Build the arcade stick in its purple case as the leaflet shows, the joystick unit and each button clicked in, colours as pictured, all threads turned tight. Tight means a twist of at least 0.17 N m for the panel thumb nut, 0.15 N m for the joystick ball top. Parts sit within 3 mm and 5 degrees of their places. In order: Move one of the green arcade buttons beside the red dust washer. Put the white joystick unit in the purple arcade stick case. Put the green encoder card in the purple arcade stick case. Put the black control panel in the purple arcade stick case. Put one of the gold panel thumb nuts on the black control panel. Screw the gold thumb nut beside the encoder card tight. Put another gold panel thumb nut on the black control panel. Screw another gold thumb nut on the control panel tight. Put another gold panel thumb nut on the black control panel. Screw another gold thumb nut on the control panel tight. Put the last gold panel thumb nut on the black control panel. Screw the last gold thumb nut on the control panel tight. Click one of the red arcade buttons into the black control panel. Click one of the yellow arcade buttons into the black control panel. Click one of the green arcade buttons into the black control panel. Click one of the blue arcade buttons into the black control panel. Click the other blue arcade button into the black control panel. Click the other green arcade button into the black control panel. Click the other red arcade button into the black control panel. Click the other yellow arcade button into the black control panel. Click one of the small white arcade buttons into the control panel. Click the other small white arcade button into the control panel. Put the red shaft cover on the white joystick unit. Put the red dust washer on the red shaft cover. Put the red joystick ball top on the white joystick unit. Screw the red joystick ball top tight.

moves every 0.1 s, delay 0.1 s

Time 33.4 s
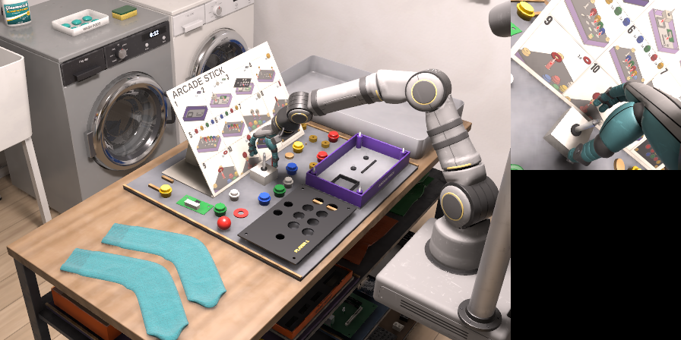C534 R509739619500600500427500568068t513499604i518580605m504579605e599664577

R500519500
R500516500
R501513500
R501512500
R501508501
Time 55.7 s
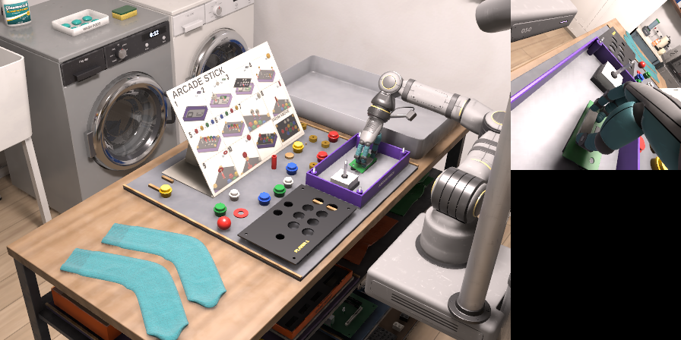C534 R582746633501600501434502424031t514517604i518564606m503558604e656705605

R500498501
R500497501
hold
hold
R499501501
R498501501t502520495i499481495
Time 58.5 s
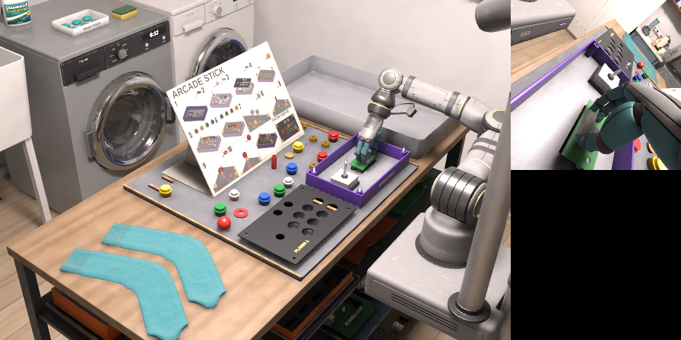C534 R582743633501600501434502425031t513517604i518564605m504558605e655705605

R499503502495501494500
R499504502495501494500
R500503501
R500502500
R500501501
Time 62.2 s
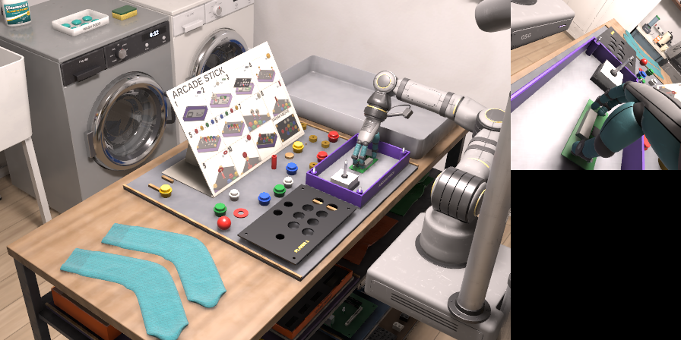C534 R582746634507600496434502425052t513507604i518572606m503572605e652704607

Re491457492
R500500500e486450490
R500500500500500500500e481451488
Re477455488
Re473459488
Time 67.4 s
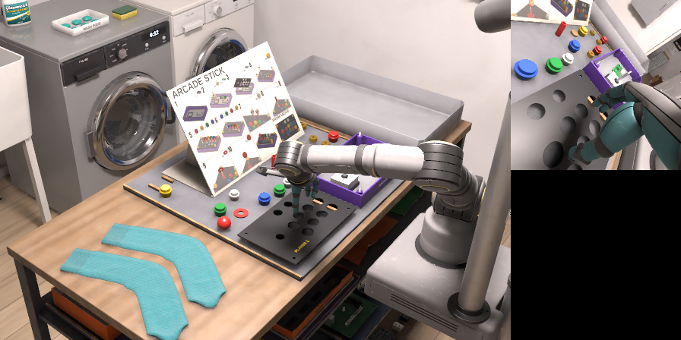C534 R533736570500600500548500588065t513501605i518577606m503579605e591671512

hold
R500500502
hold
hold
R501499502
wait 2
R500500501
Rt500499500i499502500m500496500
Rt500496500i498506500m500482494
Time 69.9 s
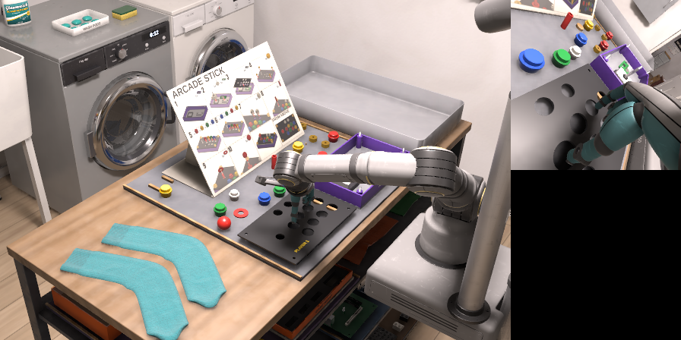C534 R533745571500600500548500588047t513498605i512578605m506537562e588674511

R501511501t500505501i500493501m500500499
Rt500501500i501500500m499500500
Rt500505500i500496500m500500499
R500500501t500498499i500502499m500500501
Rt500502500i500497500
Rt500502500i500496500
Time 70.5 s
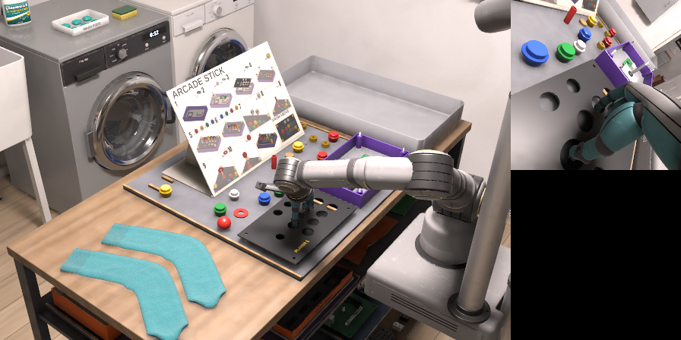C534 R533748571500600500548500588042t513501605i513574605m506537563e587675510

Rt500504500i500495500
Ri500496500
Rt500503500i500496500
Rt500503500i500495500
Rt500503500
Rt500503500i500501500
Rt500501500i500498500
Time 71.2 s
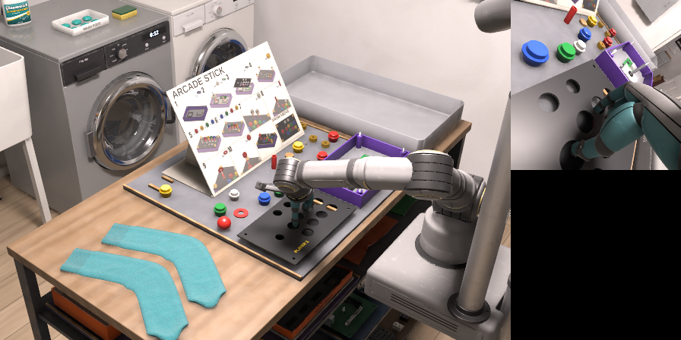C534 R533748571500600500548500588033t513507605i513567605m506537562e587675510

Rt500506500i500492499m500500498
Rt500511499i501486498m500500497
Rt501512499i502486498
Rt501515499i502486498m500500497
Ri502485498m500500497
hold
Rm500500497
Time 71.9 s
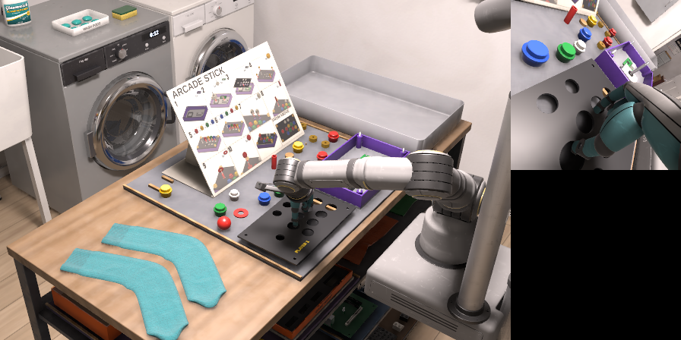C534 R533748571500600500548500588031t513507605i513565605m506537558e587675510

hold
Re500496503
Rm500500498e501487513
Re502477524
Re503473533
Rm500501498e502474536
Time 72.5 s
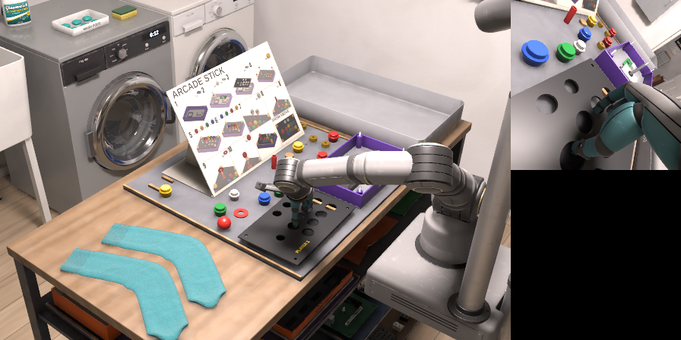C534 R533748571500600500548500588031t513507605i514565605m506537555e588669517

Re502477537
Re501481536
Re501485534
Re500488532
Re500491528
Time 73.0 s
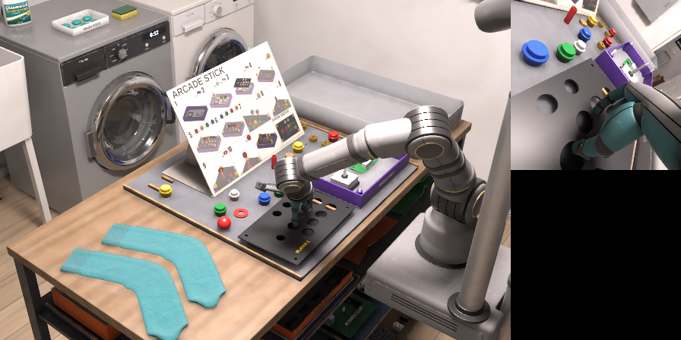C534 R533748571500600500548500588032t513507605i514565605m506538553e589661532

hold
hold
hold
hold
R501486501
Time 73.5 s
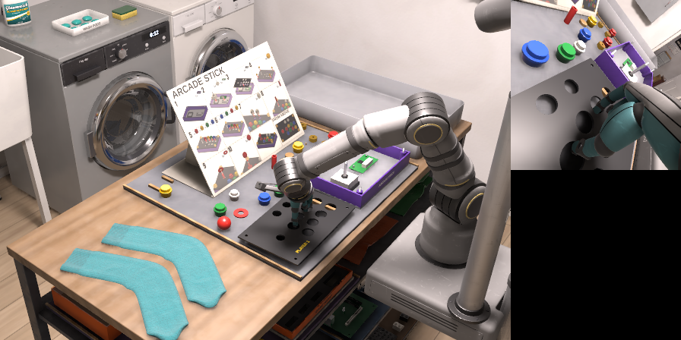C534 R533748571500600500548500588032t513507605i514565605m506538553e589659537

R501472502e513493500
R503459503e519491499
R506457505e520491499
R510458509e523490503
R515461514e524489508
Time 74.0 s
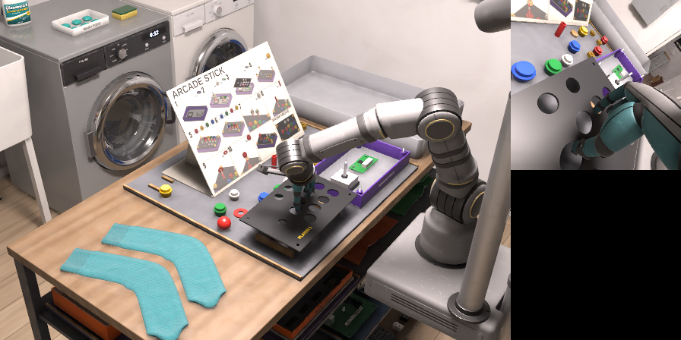C534 R534733572500600500548500588032t513507605i514565605m506538553e596656537

R521467519e527488516
R526474523
R530482526
R532488528
R533492529
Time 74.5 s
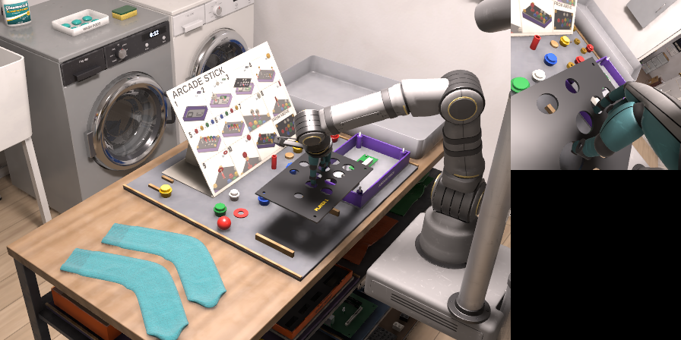C534 R546722582500600500548500588032t513507605i514565605m506538553e610651550

R533495529e535502552
R533498529
R533500529
R533503529
R533505529
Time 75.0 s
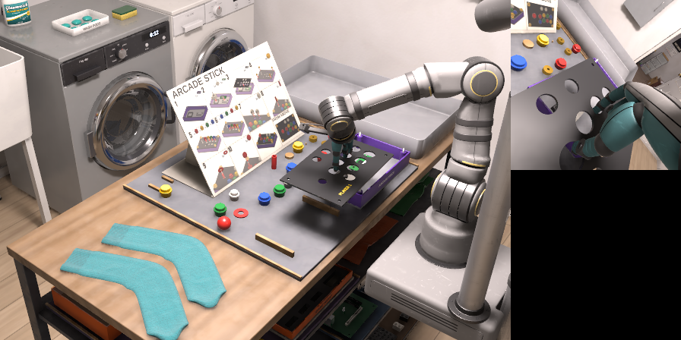C534 R560721595499600500548500588032t513507605i514565605m506538553e626653571

R533508528t502515498i500486497
R531510527
R526511522
R519510517
R511506510
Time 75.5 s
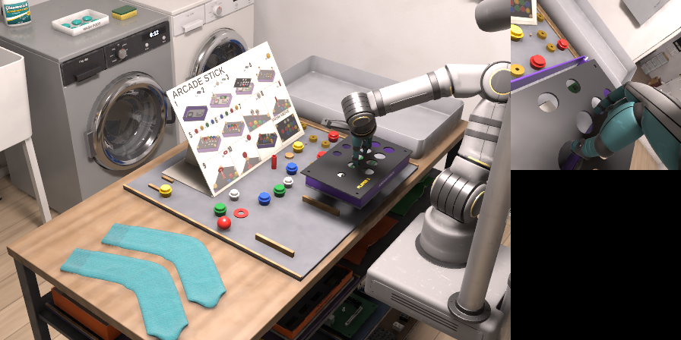C534 R573725605499600500548500588032t514507604i512565605m506538553e639659578

hold
hold
Rt499515499
hold
hold
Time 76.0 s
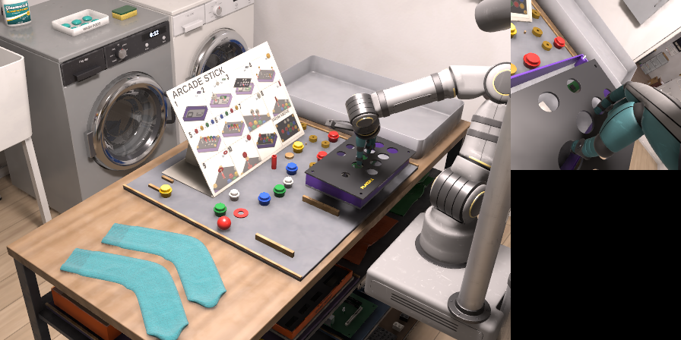C534 R574726606500600500548500588032t513507605i512565605m506538553e640659578

hold
hold
R499500500
hold
hold
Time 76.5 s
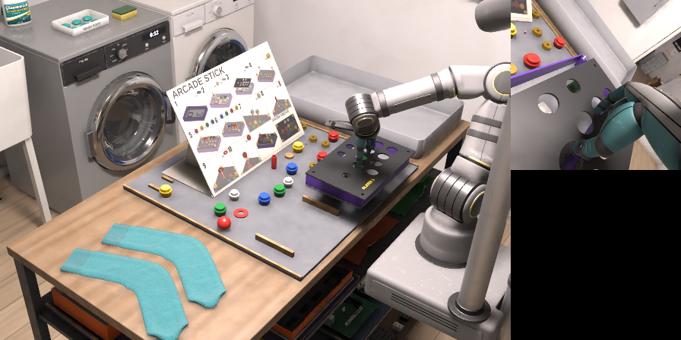C534 R574726606500600500548500588032t513507605i512565605m506538553e639659578

R500499500
hold
hold
R501499512
R503499523499500500500
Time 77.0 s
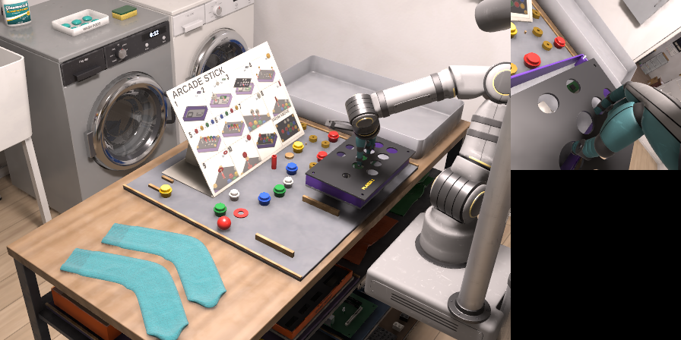C534 R574726607500600500548500588032t513507605i512565605m506538553e640659578

R504499533
R504500534499501500500e497499499
R504499534499501499500
R504499533t499516498i502487498
R503500533499500500500
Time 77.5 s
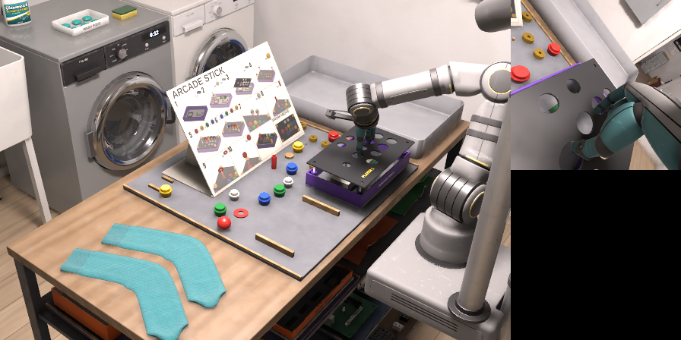C534 R576726623501600498549501587032t512507604i512565605m506538553e638659578

R503503530499500500500
R502510521
R501516510t501514499i502486498
R500521503
R500521500
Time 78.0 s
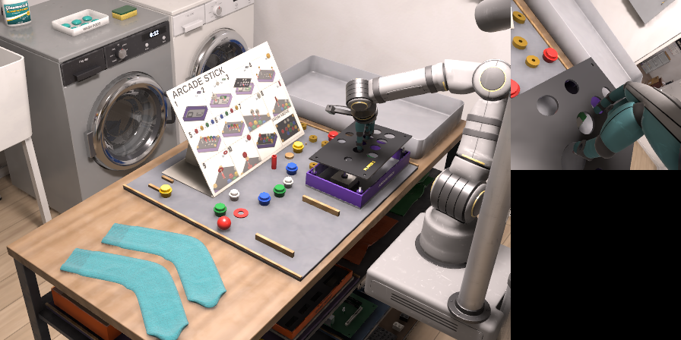C534 R577732629501600497549502587031t511508604i513565605m506538553e636659580

R500515500
hold
hold
hold
R500500501500502500500t502515499
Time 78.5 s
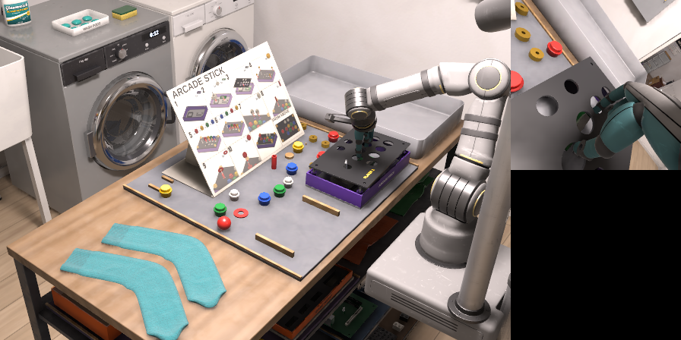C534 R577735629501600498549502587031t511508604i514565605m506538553e634659581

R500502501500505500500
R499504500500505500500
R499505500500504500500
R500506500
R500506501
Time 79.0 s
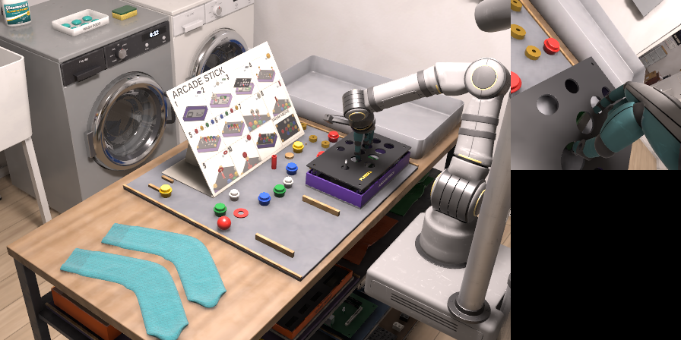C534 R577737629501600498554502584031t512508604i514565605m506538553e632659581

hold
hold
R500500500t503515499
hold
hold
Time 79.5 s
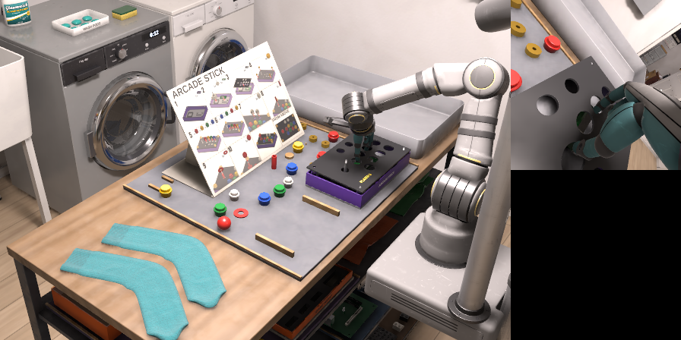C534 R577738629501600498554501584031t512508605i514565605m506538553e632659582

R499503500
R499507500t502511499i500489498
R500507501t501504500i500496500
R500504501t500499500i500501500
Rt500499500
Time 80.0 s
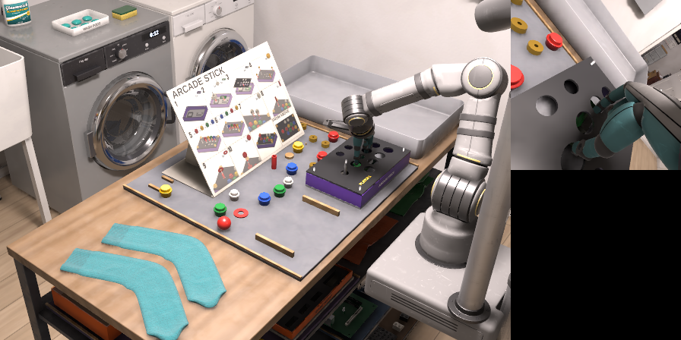C534 R577740629501600498554502584033t512506605i513566606m506538553e631659582

Rt500498500i500502500
Rt500498500i500502500
Rt500495500i500508500m500500501
Rt501494500i500510500m500499505
Rt501497500m500498506
Ri499504500m500499506
Rt500501500m500500505
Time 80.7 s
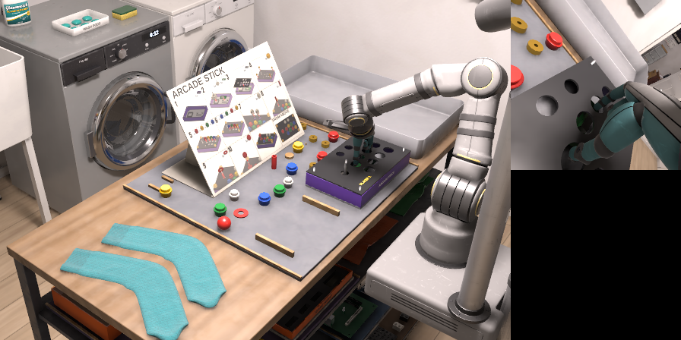C534 R577740629501600498554502584044t513501605i513577606m506536558e631659582

hold
hold
R500494500m500500501
R500488500
R500484500e506499496
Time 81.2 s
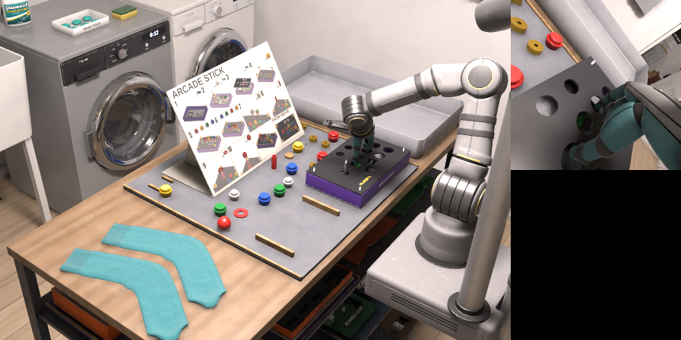C534 R577739629501600498554502584043t513501605i512578606m506537562e631659582

R500484501
R500489501
hold
hold
hold
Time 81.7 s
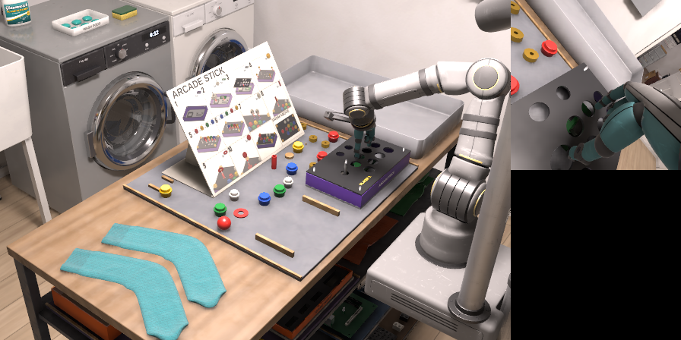C534 R577734629501600498554502584043t513501605i512578606m506537562e633659581

hold
Rt500499500i501501500m499500504
Rt500495500i502505500m499504520
Rt500491499i504509499m498524537
Rt500490499i504510499m498544538
Rm497545525
Rt500496499i502504499m501534508
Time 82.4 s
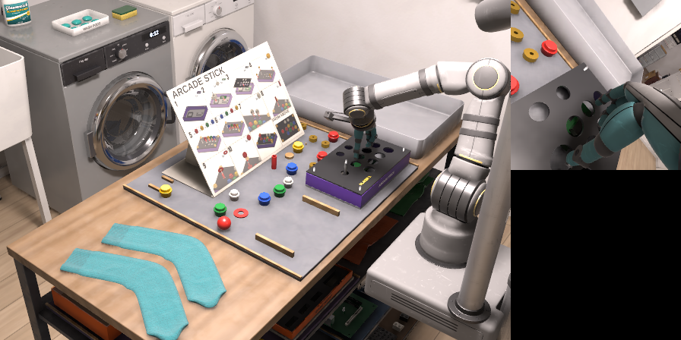C534 R577734629501600498554502584071t513492604i516587605m503564602e633659581

Rm501518501
Rm501508499
hold
hold
hold
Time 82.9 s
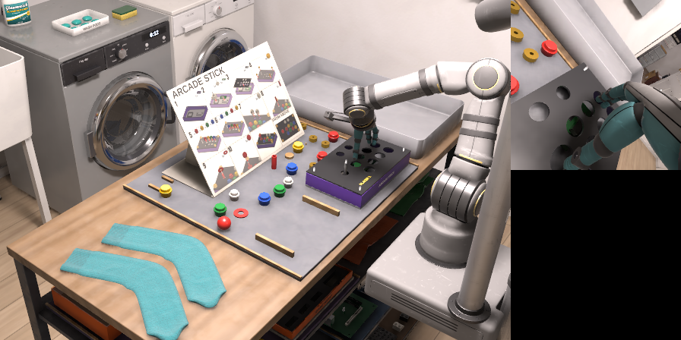C534 R577734629501600498554502584081t513490603i518589604m503589605e633659581

R493498510500494500500t500509501i500492501m500496500
R486495521500488500500t500514501i500487501m500490500
R476493536500479500500t500516501i500485501m500488500
R470493547500473500500t500513500i500488500m500488500e497516526
R465494554501469501500t500513500i500488500m500488500e497522533
R464497557501468501500t500507500i500490500m500488500e496527536
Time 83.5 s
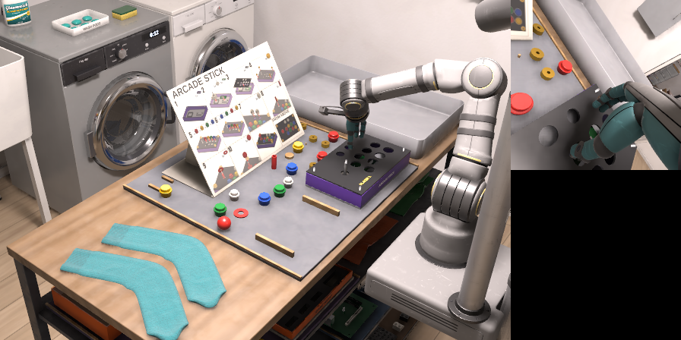C534 R569732642501600497531502595055t513507604i518572605m503576605e631664589

R463499557501468501500t500507500i500495500m500489500e493530536
R463501556501467501500t500503500i500496500m500495500e490534535
R463503556501467501500t500501500i500499500m500501500e487538535
R463506556501467502500t500504500i500495500m500499500
R464510557501467502500t500501500i500499500m500498500
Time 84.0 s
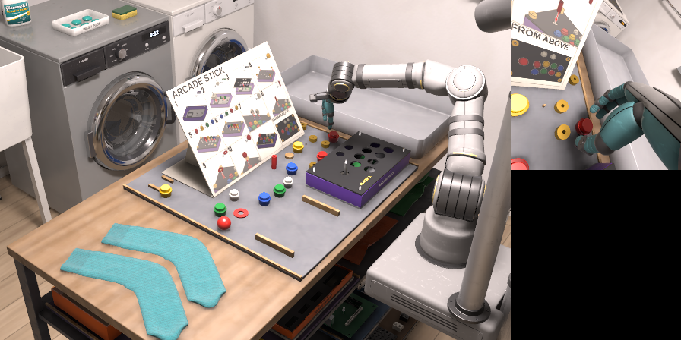C534 R551732669501600498477502597038t513514604i518564605m503567605e626679605

R465513554502468502500t500503500i500497500
R471515546502473501500t500499500i500501500
R478514534502480501500
R487509520501488501500i500502500
R494504509
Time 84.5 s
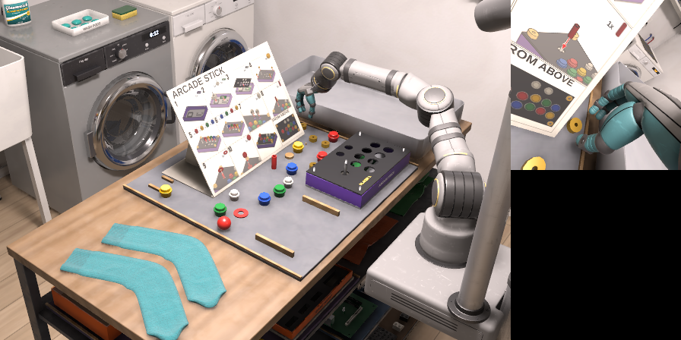C534 R540738687501600499444501583035t513515604i518563605m503564605e612696613

hold
hold
hold
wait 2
R501499499
hold
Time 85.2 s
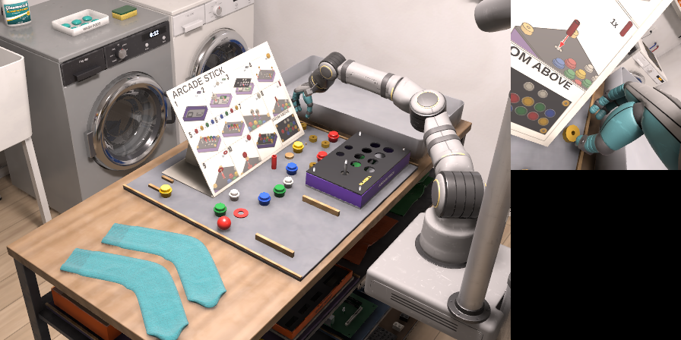C534 R539738688500600500442500581036t513515604i518564605m503564605e612696613

hold
hold
R500505500
R500510499
R500517499
R500520499e505509503
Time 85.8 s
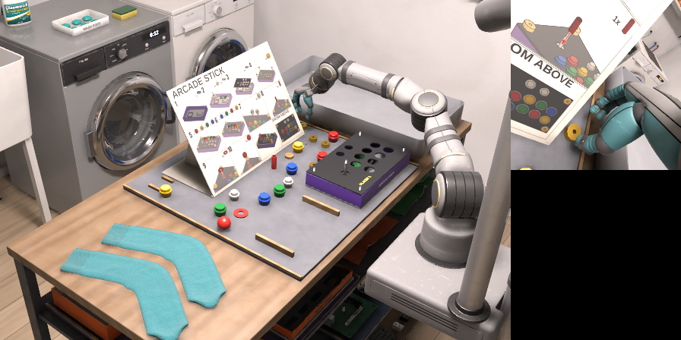C534 R539741688500600500442500581036t513515604i518564605m503564605e613697614

R500520499
R501517499
R500513500
R500511500
R500507500
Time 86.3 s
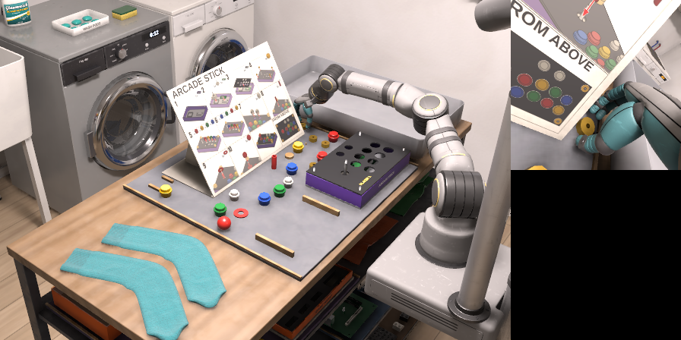C534 R539748687500600500442500581036t513515604i518564605m503564605e614700615

hold
hold
Rt500503500i500497500m500497500
Rt500505500i500495500m500495500
Ri500495500m500495500
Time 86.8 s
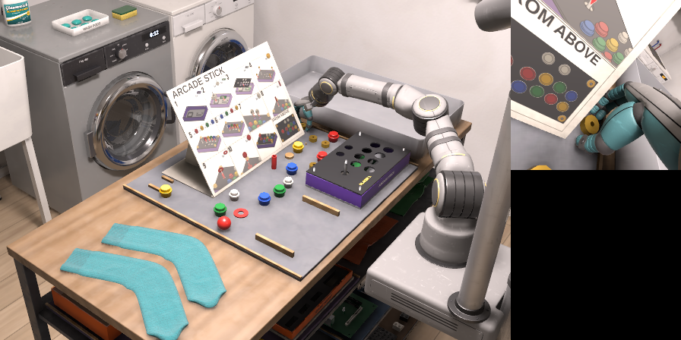C534 R539750687500600500442500581030t513518604i518561605m503561605e614700615

Rt500504500i500495500m500495500
Rt500504500i500495500m500495500
Rt500504500i500495500m500495500
Rt500504500i500495500m500495500
Rt500504500m500495500
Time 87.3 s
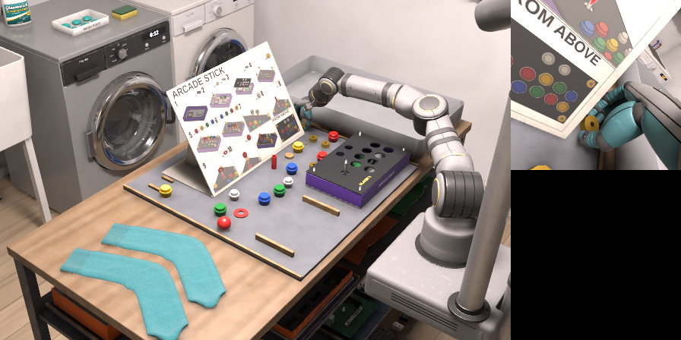C534 R539750687500600500442500581021t513522605i518555606m503555605e614700615

Rt500501500i500498500m500499500
Rt500507498i500496498m500499499
Rt501512496i500493497m500498498
Rt501515496i500491497m500496498
Rt501513496
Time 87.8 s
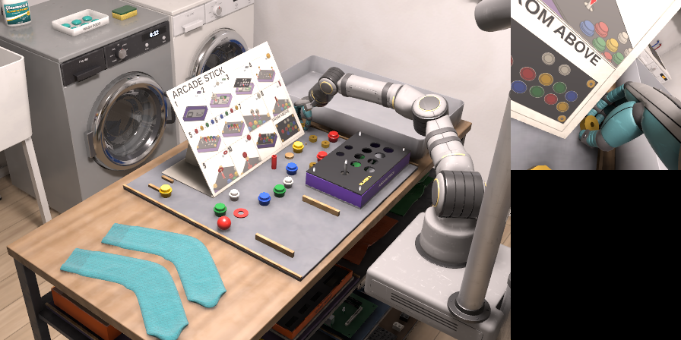C534 R539750687500600500442500581018t513523604i518554605m503554605e614700615

hold
hold
R501482501500496500500i499490497m500496499
R505465502500491500500
R518451507500482500500
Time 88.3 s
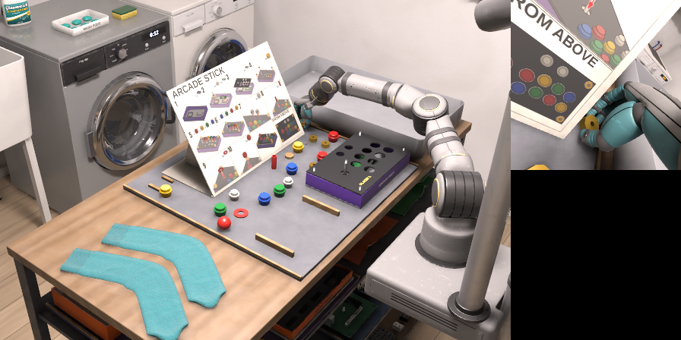C534 R540745688500600500439500579017t513524604i518554605m503553605e614699614

R532451510500475500500
R548460510500470500500
R557470505500468500500e519506502
R562481493500468500500
R561488481500468500500
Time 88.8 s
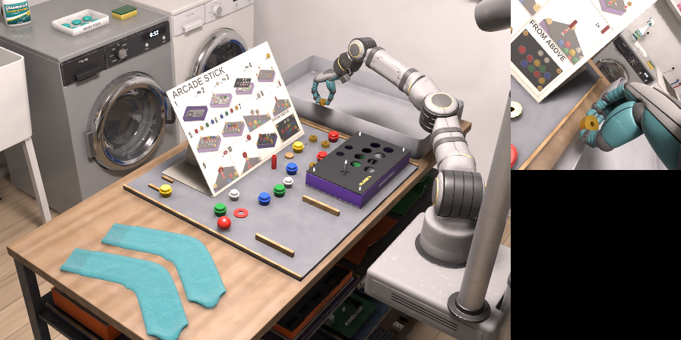C534 R559728690500600500411500546017t513523604i518554605m503553605e622699614

R555493465500468500500
R545497453499468499500
R532501442499468499500e551508486
R520504438499469499500e543511486
R509510444499474499500e533515489
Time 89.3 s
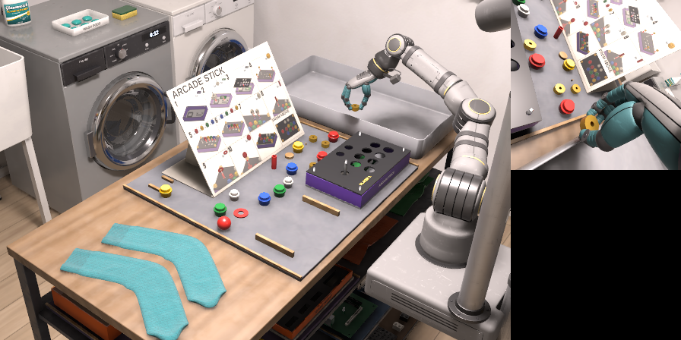C534 R578727670500600501400500500017t513523604i518554605m503553605e645701610

R502515457499480499500e521514493
R499513475499488500500e511508496
R499508488499494500500e504505499
Re500502501
hold
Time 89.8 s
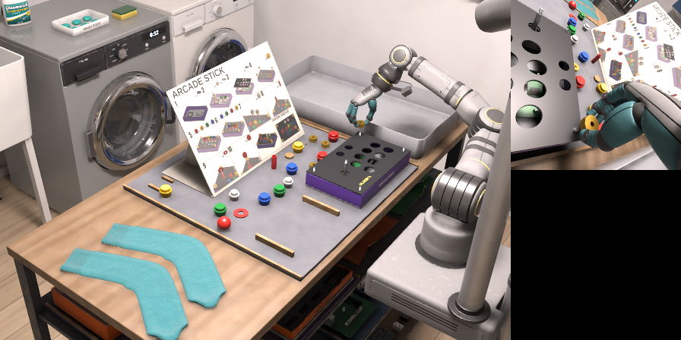C534 R579731659500600500402500481017t513523604i518554605m503553605e651705608

R499500500
Re500496499
Re500482496
Rt502513497m501496498e500467491
Re497457488
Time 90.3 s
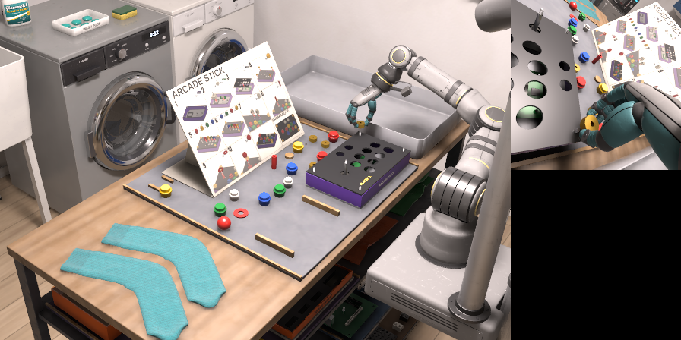C534 R579731659500600500402500481017t513523604i518554605m503553605e651700607

Re492454487
Re488457487
Re483459487
Re480463487
Re476466488
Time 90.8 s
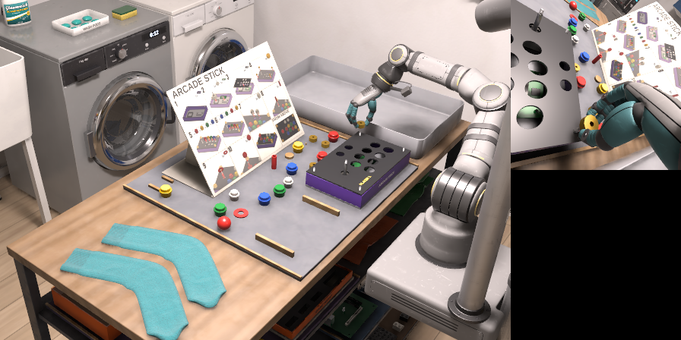C534 R579731659500600500402500481017t513523604i518553605m504553605e645681601

Re474469488
Re472473489
Re470476490
Re470480491
R500500500e469483492
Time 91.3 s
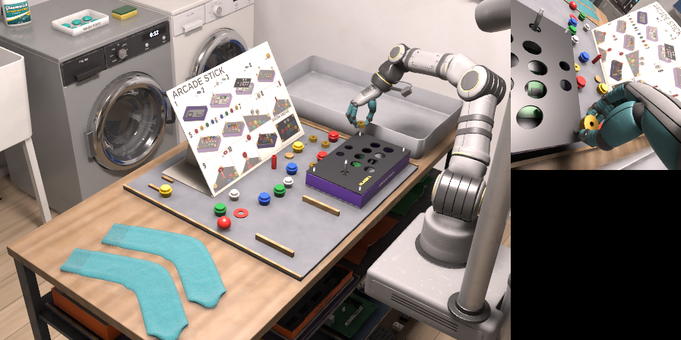C534 R579731659500600500402500481017t513523604i518553605m504553605e633670596

Re470487493
Re470490493
Re471492494
R500499500e476495495
Re486497497
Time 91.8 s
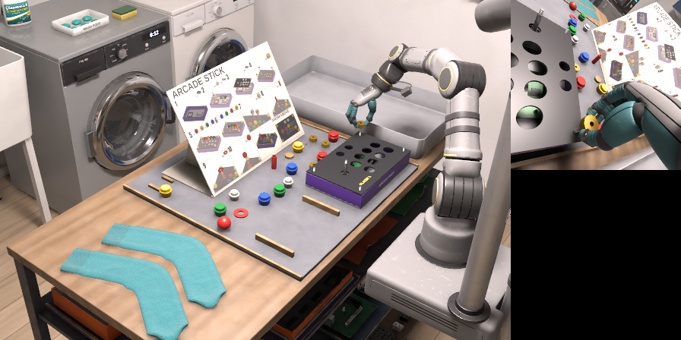C534 R578731659500600500402500481017t513523604i518553605m504553605e620665593

hold
hold
hold
R501505501
R502509500
R502512500
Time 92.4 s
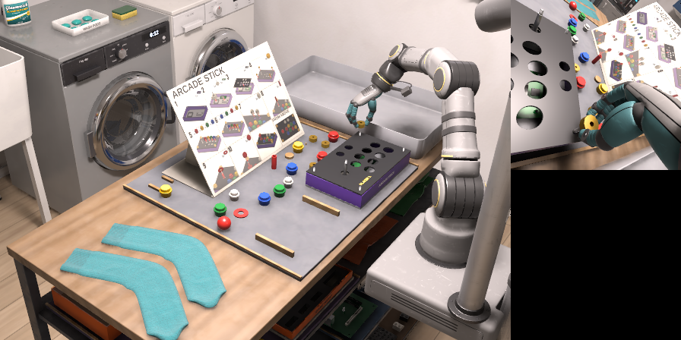C534 R579732659500600500402500481017t513523604i518553605m504553605e619665593

R502511500
R501509500
R500508500
R500506500
hold
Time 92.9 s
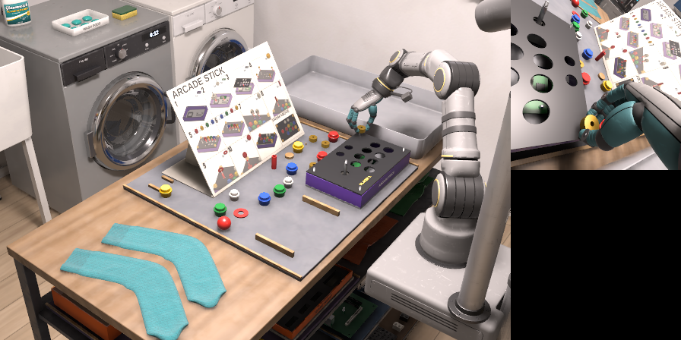C534 R579735659500600500402500481017t513523604i518553605m504552604e619666594

hold
R500499501
R500495501m500498500
R499494501
hold
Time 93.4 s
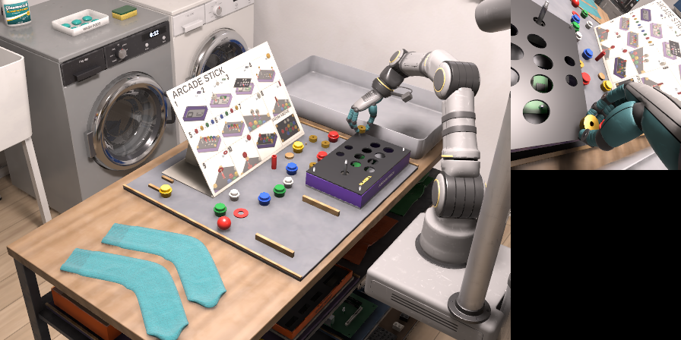C534 R580735659500600500402500481018t513523604i518553605m504553605e619665593

hold
R500499500
hold
R500500500
R499503500498500498500
R498506500496500496500
